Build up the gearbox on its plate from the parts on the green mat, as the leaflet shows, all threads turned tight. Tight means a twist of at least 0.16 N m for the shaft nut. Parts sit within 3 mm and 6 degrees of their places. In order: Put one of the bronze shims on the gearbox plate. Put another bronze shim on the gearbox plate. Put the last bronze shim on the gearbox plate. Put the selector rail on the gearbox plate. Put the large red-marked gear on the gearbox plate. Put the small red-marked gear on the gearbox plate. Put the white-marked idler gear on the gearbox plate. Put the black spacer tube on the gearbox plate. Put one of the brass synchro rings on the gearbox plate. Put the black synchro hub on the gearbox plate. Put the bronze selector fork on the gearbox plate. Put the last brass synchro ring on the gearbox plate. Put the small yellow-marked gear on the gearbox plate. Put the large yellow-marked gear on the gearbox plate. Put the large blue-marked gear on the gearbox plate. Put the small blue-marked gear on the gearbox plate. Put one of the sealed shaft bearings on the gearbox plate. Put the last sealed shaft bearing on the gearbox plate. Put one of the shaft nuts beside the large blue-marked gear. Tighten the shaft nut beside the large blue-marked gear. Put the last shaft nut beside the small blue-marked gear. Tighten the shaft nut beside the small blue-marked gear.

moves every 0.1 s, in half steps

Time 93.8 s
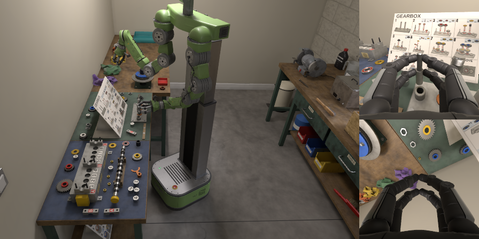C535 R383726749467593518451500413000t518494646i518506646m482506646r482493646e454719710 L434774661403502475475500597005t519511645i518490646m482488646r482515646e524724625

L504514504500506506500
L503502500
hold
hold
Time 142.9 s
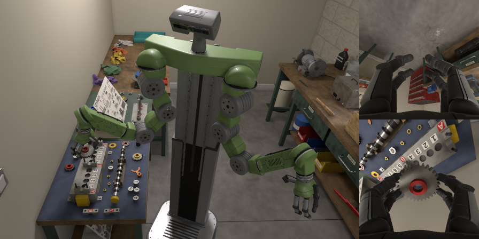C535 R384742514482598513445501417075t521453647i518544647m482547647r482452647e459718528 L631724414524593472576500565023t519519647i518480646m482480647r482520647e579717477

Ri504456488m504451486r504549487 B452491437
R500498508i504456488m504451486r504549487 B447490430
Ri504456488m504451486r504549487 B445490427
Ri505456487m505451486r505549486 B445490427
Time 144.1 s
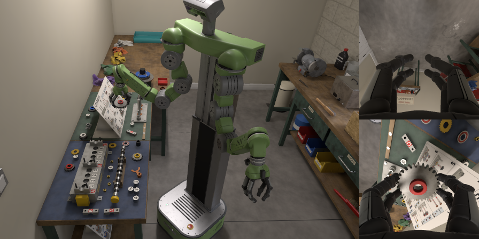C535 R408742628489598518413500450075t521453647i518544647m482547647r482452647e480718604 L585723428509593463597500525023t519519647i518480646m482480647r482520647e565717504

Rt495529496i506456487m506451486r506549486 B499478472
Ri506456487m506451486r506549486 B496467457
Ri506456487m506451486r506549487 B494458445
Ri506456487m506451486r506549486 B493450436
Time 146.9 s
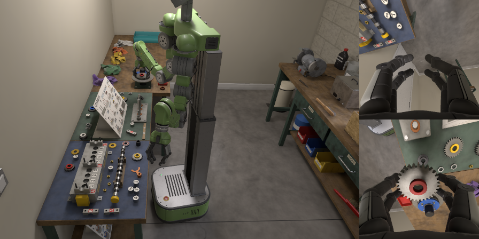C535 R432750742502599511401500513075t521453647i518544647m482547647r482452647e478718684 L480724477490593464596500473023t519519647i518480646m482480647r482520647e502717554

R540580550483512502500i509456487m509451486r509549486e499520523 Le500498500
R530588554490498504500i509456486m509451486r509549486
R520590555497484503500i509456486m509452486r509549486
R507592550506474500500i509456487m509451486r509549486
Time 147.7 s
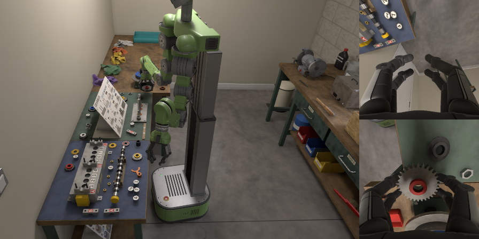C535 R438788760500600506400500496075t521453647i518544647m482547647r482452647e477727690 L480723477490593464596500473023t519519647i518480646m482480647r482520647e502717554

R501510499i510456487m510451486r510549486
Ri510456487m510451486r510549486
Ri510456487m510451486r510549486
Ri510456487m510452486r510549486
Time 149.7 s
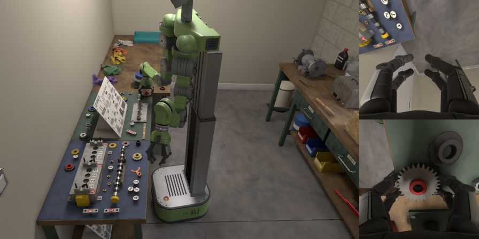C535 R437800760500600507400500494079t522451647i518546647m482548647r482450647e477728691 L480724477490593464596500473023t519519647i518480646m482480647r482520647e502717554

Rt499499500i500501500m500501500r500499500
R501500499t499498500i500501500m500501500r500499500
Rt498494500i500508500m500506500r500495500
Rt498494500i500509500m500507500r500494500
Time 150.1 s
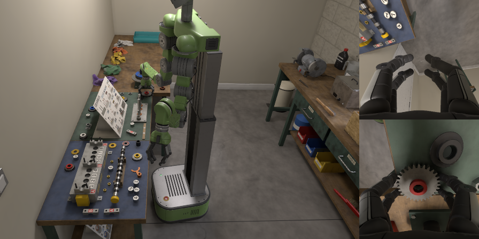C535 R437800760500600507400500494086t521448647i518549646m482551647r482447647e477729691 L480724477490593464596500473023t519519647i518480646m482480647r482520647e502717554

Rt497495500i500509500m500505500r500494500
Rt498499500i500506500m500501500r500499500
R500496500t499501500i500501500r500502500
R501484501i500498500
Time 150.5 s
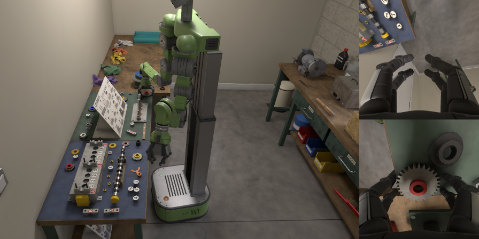C535 R437800760500600507400500494098t519444647i518558647m482556647r482443647e477729690 L480724477490593464596500473023t519519647i518480646m482480647r482520647e502717554

R503474500t500501500
R503466500
R500466500
hold
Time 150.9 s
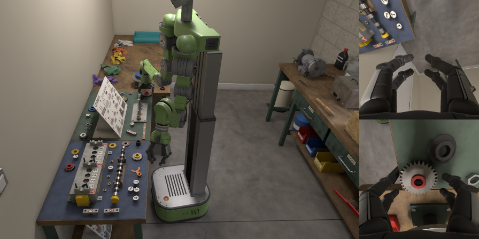C535 R437793760499600507400500494095t519445647i518556646m482556647r482444647e477728690 L480724477490593464596500473023t519519647i518480646m482480647r482520647e502717554

R500494500
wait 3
R503500500
R501500501
hold
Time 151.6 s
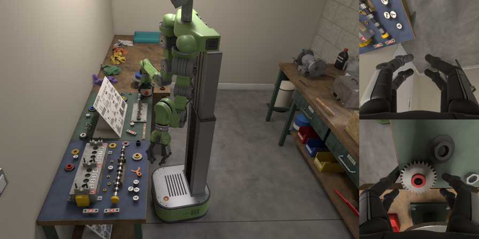C535 R437793760500600507400500494095t519445647i518556646m482556647r482444647e477728690 L480724477490593464596500473023t519519647i518480646m482480647r482520647e502717554

hold
R486490502506502500500t500498500i500501500m500502500r500498500
R469476504514504501500t500493500i500507500m500507500r500493500
R456462505523506501500t500493500
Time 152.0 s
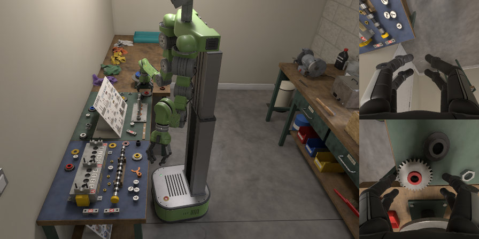C535 R433790761500599512400500496099t519442647i518557647m482558647r482442647e477728690 L480724477490593464596500473023t519519647i518480646m482480647r482520647e502717554

R452454506525508501500
R459448505528510501500
R476446503528514501500
R510460496527518500500
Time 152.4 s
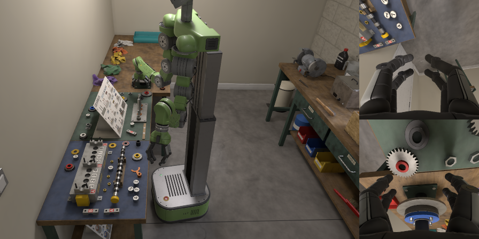C535 R425780762501595532400500504109t519438647i518562647m482562647r482438647e476728686 L480724477490593464596500473023t519519647i518480646m482480647r482520647e502717554

R539476492524520500500
R553502490523520498500
R553524493523518495500
R538538495519512497500
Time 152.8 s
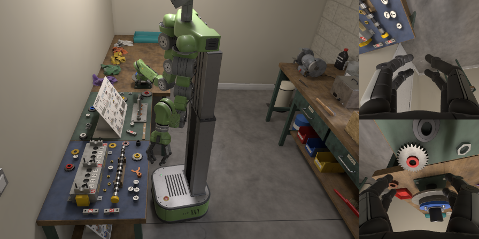C535 R434779761509588547402500518109t519438647i518562647m482562647r482438647e484730678 L480724476490593464596500473023t519519647i518480646m482480647r482520647e502717554

R523538498511508498500
R510526499
R503510500501500499500
hold
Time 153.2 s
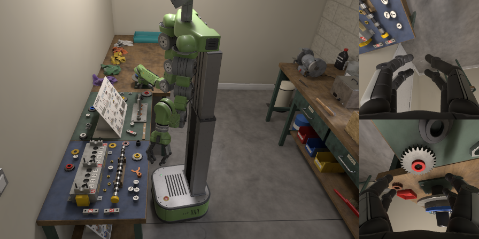C535 R437784761511585552402500521109t519438647i518562647m482562647r482438647e486730675 L480724477490593464596500473023t519519647i518480646m482480647r482520647e502717554

hold
R503516500
R503536500
R503550503
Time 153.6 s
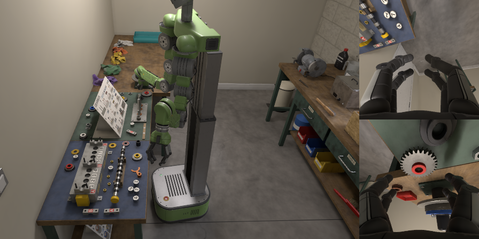C535 R437788761511585552402500521109t519438647i518562647m482562647r482438647e486731675 L480724476490593464596500473023t519519647i518480646m482480647r482520647e502717554

R503552503
R501542501
R501530499
R501514499
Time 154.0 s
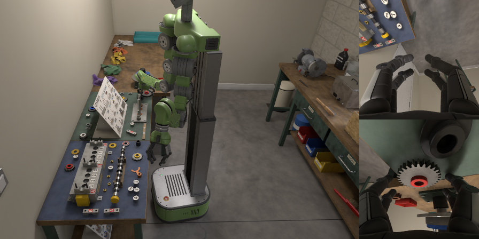C535 R437797761512585552402500521109t519438647i518562647m482562647r482438647e485731676 L480724477490593464596500473023t519519647i518480646m482480647r482520647e502717554

hold
hold
R501500501
Rt500504500i500497500m500498500r500502500
Rt500510500i500491500m500492500r500508500
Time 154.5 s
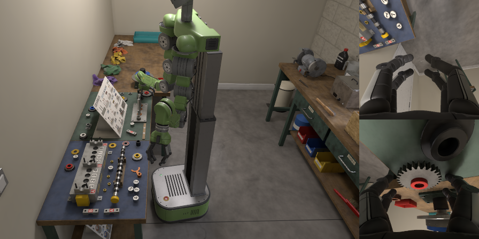C535 R437798761511585552402500521106t519440647i518561646m482561647r482439647e485732676 L480724477490593464596500473023t519519647i518480646m482480647r482520647e502717554

Rt500513500i500488500m500488500r500512500
Ri500487500m500488500r500512500
Ri500487500m500488500r500512500
Rt500492500i500499500m500488500r500512500
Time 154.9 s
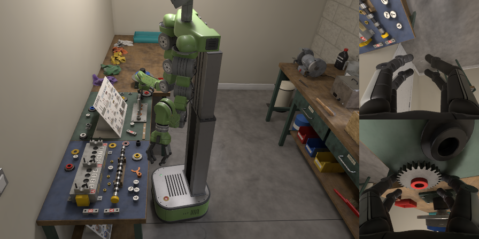C535 R437798761511585552402500521088t519448647i518552646m482547647r482453647e485732676 L480724476490593464596500473023t519519647i518480646m482480647r482520647e502717554

Rm500488500r500512500
Rm500488500r500512500
Rm500488500r500512500
Rm500488500r500512500
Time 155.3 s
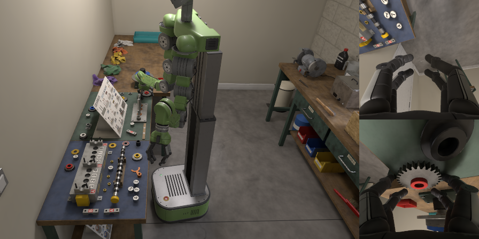C535 R437798761511585552402500521096t519440647i518553646m482533647r482467647e485732676 L480724477490593464596500473023t519519647i518480646m482480647r482520647e502717554

Rm500488500r500512500
Rm500488500r500512500
Rt500517500i500485501m500490497r500510497
Rt500536497i500460494m500471486r500529486
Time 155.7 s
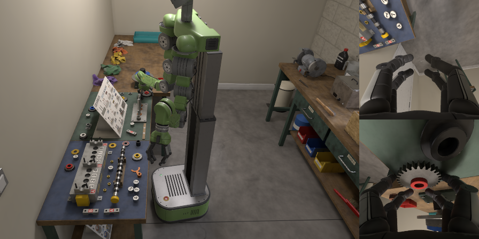C535 R437798761511585552402500521087t519448647i518551646m482519645r482481645e485732676 L480724477490593464596500473023t519519647i518480646m482480647r482520647e502717554

Rt500549489i500439481m500457471r500543471
Rt500548487i500435475m500461471r500539471
R501500501500500500500t500550485i500431471m500468478r500532478
Ri500432472m500469479r500531479
hold
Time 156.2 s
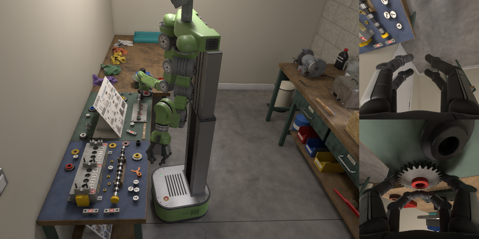C535 R438798761511585552402500521081t519453646i518550646m482505639r482495639e485732676 L480724477490593464596500473023t519519647i518480646m482480647r482520647e502717554

R500496500
R500492500
R501486501
R501482501
R500484500
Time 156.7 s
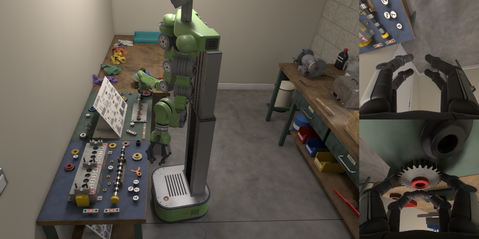C535 R438797761511585552402500521081t519453646i518550646m482505639r482495639e486731676 L480723477490593464596500473023t519519647i518480646m482480647r482520647e502717554

R500490500
hold
hold
R496488496499506501500
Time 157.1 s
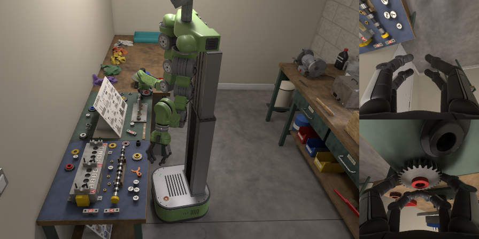C535 R437796761511585552402500521081t519453646i518550646m482505639r482495639e485731676 L480724477490593464596500473023t519519647i518480646m482480647r482520647e502717554

R489480494496514501500
R478468488494522503500
R469456477490532504500
R459442467487542506500
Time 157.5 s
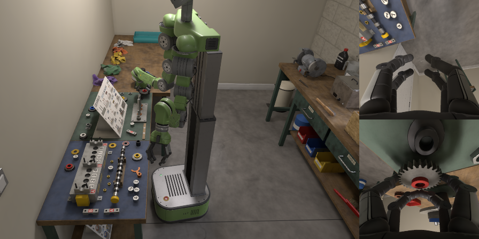C535 R433790758518587545407500537081t520453646i518550646m482505639r482495639e481731680 L480724477490593464596500473023t519519647i518480646m482480647r482520647e502717554

R450434459485550508500
R446430449484550509500
R443428441485550511500
R447430432487544509500
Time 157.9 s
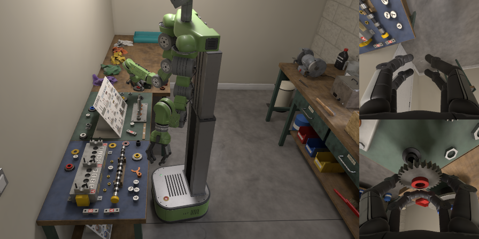C535 R422777747525593528426499567081t520453646i518550646m482505639r482495639e470727686 L480724477490593464596500473023t519519647i518480646m482480647r482520647e502717554

R451434425490536509500
R457442420491526508500i501432472m500468477r500532477
R462448413493516507500i501432472e488468487
R468456405496504504500i501432472
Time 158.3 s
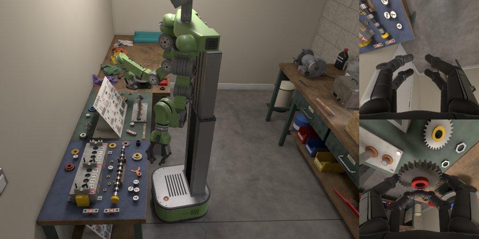C535 R412765730524595518441500581081t519453646i518550646m482505640r482495640e464721686 L480724477490593464596500473023t519519647i518480646m482480647r482520647e502717554

R474462400497494503500i501432472m500468476r500532476
R482470394499486499500i502432472
R487472393500478497500i502432472
R492478393503470497500i502432472
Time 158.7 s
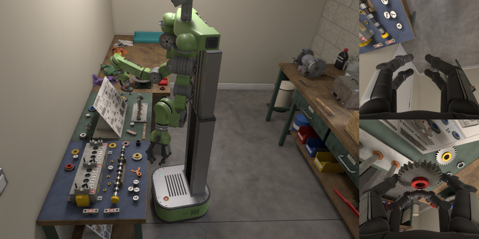C535 R406758708522595520433500575081t519453646i518550646m482505640r482495640e466715679 L480724477490593464596500474023t519519647i518480646m482480647r482520647e502717554

R500480392504462496500i502432472
R507482391506454495500i502432472
R515482395507450493500i502432472
R527480402510446493500i502432472
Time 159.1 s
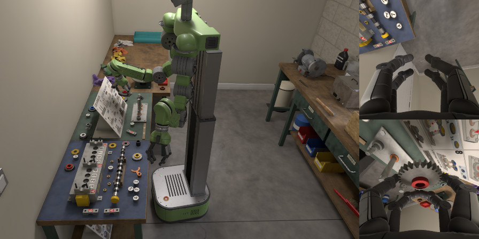C535 R407755685517593532413499549081t519453646i518550646m482505640r482495640e471711673 L480724477490593464596500474023t519519647i518480646m482480647r482520647e502717554

R542478416513442494500i502432472
R562472444516442494500i502432472
R580468476517446495500i502432472
R590476510514458498500i502432472
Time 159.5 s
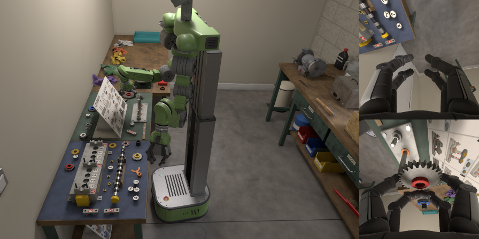C535 R418749672504588548400499509081t520453646i518550646m482505640r482495640e486707674 L480724476490593464596500473023t519519647i518480646m482480647r482520647e502717554

R587494537511470498500i502432472
R561518537509484498500i502432472
R533534524i502433472
R512524511i502433472
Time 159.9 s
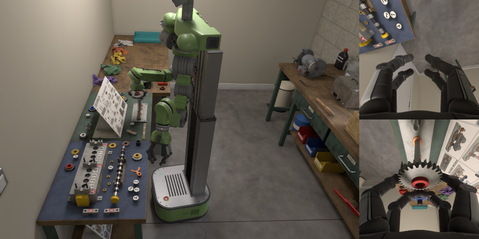C535 R431752678497585553400499495081t520453646i518550646m482505640r482495640e500710682 L481723477490593464596500473023t519519647i518480646m482480647r482520647e502717554

Ri503433472
R500498500i503433472
Ri503433472
R504500502500498500500i503433472
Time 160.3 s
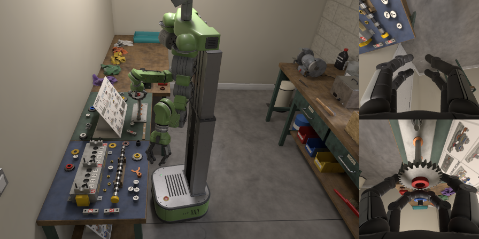C535 R431754679497585553400500495081t520453646i518550646m482505640r482495640e500711682 L480724476490593464596500473023t519519647i518480646m482480647r482520647e502717554

R506512503497498500500i503433472
R505524506i503433472
R505524506i503433472
R503520503499500501500t499547486i503433472
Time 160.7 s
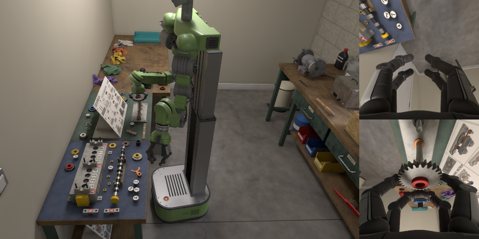C535 R432758679497585552400500494081t520454646i518550646m482505640r482495640e502714682 L480724477490593464596500473023t519519647i518480646m482480647r482520647e502717554

R501516501i503433472
R503518500i503433472
R503528503i503433472
R503538503i503433472
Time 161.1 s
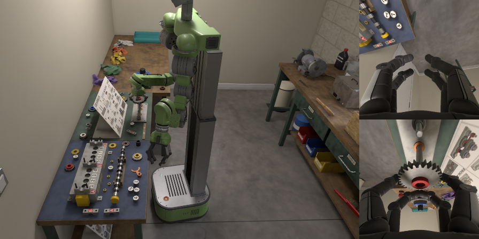C535 R432764679497585552400500494081t519453646i518550646m482505640r482495640e502716683 L480724476490593464596500473023t519519647i518480646m482480647r482520647e502717554

R503548503i503433472
R501556501i503433472
R501558501i503433472
R503558503i503433472
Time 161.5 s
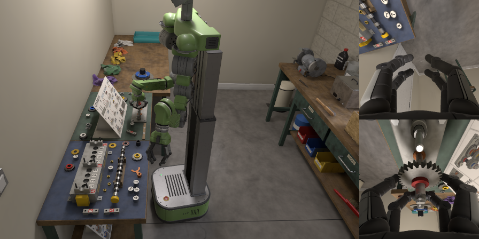C535 R432776679497585552400500495081t519453646i518550646m482505640r482495640e502721683 L480724476490593464596500473023t519519647i518480646m482480647r482520647e502717554

R503558503i503433472
R503558503i503433472
R503550503i504433472
R503538503i504433472
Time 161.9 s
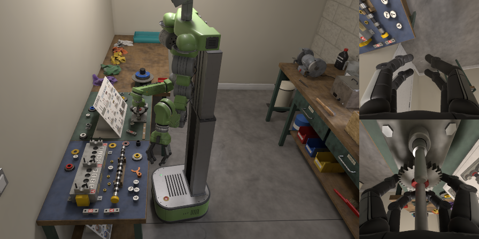C535 R432788679497585552400500495081t519453646i518550646m482505640r482495640e502724682 L480724476490593464596500473023t519519647i518480646m482480647r482520647e502717554

R503528503i504433472
R503520503i504433472
Ri504433472
Rt499548486i504433472
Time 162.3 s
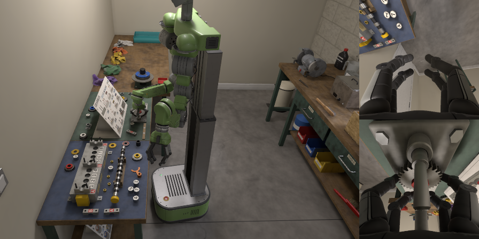C535 R432793679497586552400499494081t519453646i518550646m482505640r482495640e501725682 L480724476490593464596500473023t519519647i518480646m482480647r482520647e502717554

R503502503i504433472
Ri504433472
R503504503t500537492i503446484m500474483r500525483
Rt500513499i501480499m500490495r500510495
Rt501500500i500500501m500500501r500500501
Rt500499500i500500501m500501500r500499500
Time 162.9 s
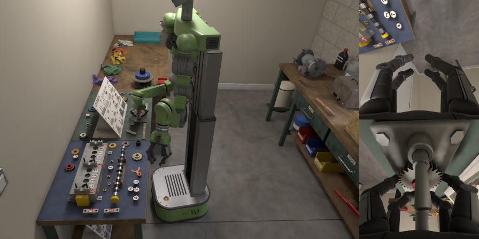C535 R432793679496586552400499494085t518452646i518553646m482506641r482494641e501725682 L481724476490593464596500473023t519519647i518480646m482480647r482520647e502717554

Rt500498500i500501500m500501499r500499499
Rt500498500m500501499r500499499
Rt500495500i500502500m500508501r500492501
Rt500489501i500508501m500527505r500477505
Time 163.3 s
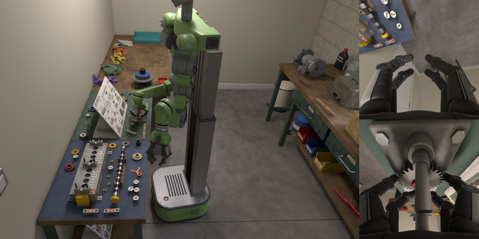C535 R432793679497586552400499494093t518448646i518556646m482510641r482489641e501725682 L480724476490593464596500473023t519519647i518480646m482480647r482520647e502717554

Rt500486500i500516500m500540505r500464505
Ri500515500m500543504r500461505
Rt500496500i500506500r500470502
Rt500501500i500498500m500515500
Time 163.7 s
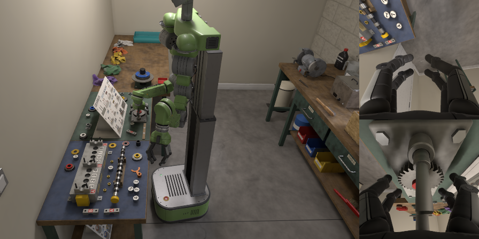C535 R432793679497585552400500494119t518436646i518571646m482555646r482448647e501725682 L480724476490593464596500473023t519519647i518480646m482480647r482520647e502717554

Rt500503500i500494500r500492499
Rt500504500i500495500
R500498503t500504500i500496500
R500486503t500504500i500496500
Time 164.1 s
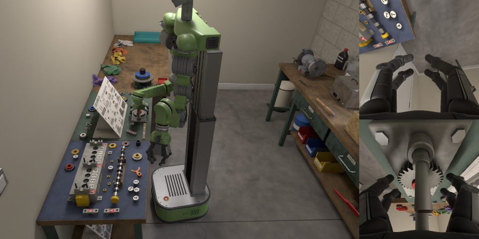C535 R432793680497585552400500494108t518440646i518564647m482557646r482443646e501725682 L480724476490593464596500473023t519519647i518480646m482480647r482520647e502717554

R501474501i500495500
R501468501i500495500
R501468501i500495500
R501478501
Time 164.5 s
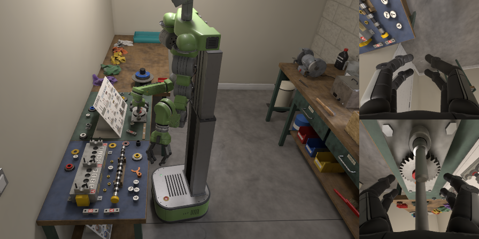C535 R432786679497586552400499494100t518443646i518558646m482557646r482443646e502724683 L480724476490593464596500473023t519519647i518480646m482480647r482520647e502717554

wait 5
R500500503
hold
hold
hold
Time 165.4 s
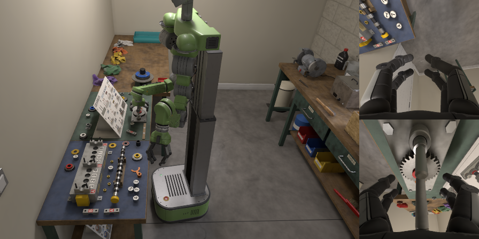C535 R432786680497585552400500494099t518443646i518557646m482557646r482443646e502724683 L480724476490593464596500473023t519519647i518480646m482480647r482520647e502717554

R501478501t500505500i500494500m500494500r500506500
R501452501t500511500i500488500m500488500r500512500
R501426501t500511500i500488500m500487500r500513500
R501408501t500508500i500488500m500488500r500512500e499468499
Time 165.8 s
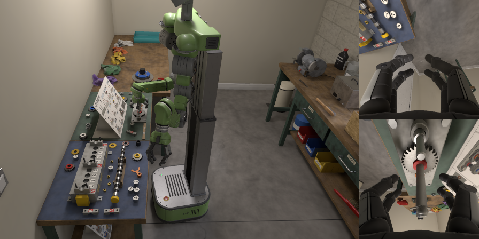C535 R432777680496586551400499494080t518452646i518548646m482547646r482453646e503722683 L480724476490593464596500473023t519519647i518480646m482480647r482520647e502717554

R497398500501498499500t500505500i500495500m500495500r500505500e494460497
R494394497501492499500t500504500i500495500m500496500r500504500e492456497
R488394492503484500500t500495500i500498500e489454497
R479398489506478500500t500508500i500480498m500481498r500519498e486452496
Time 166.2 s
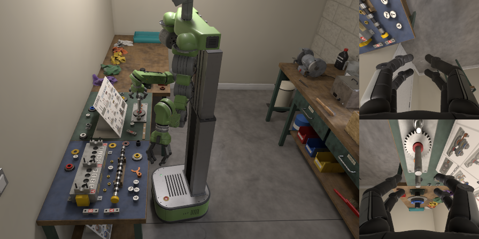C535 R431754678493585551401499488070t518456646i518541646m482541646r482459646e502713683 L480724476490593464596500473023t519519647i518480646m482480647r482520647e502717554

R468408486506472500500t500503500i500499500m500499500r500501500e482458495
R461420484506466500500t500513499i500487498m500487498r500513498
R450434483503464500500t500500501i500509501m500508501r500492501
R438446486503466500500t500499501r500493501
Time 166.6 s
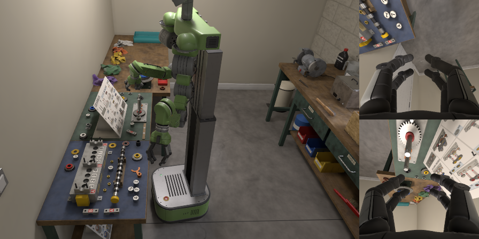C535 R422737675480584551407500464052t518464646i518532646m482531646r482469646e497706681 L480724476490593464596500473023t519519647i518480646m482480647r482520647e502717554

R421462493500474500500i500509501m500509501r500491501
R408478503496486498500t500498500
R411492516492506497500
R425502525489522497500
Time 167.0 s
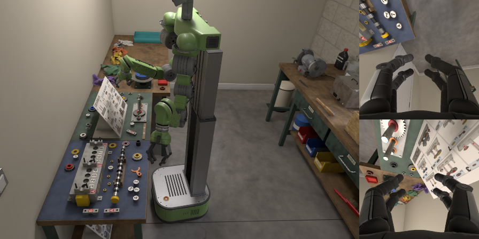C535 R404731675478586547410501456064t518460647i518540647m482540647r482460647e484706673 L480724476490593464596500473023t519519647i518480646m482480647r482520647e502717554

R449506524489524497500
R471506518493520498500
R489504512496512501500
R500500506499504501500
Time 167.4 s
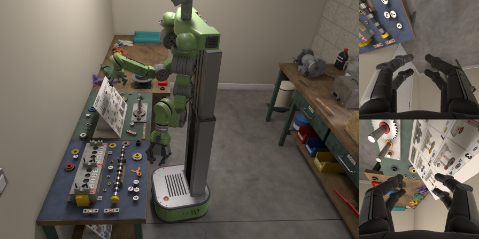C535 R396732679486588545405500469065t518460647i518540647m482540647r482460647e474705671 L480724476490593464596500473023t519519647i518480646m482480647r482520647e502717554

hold
hold
R501500501 B500500501
B501506508
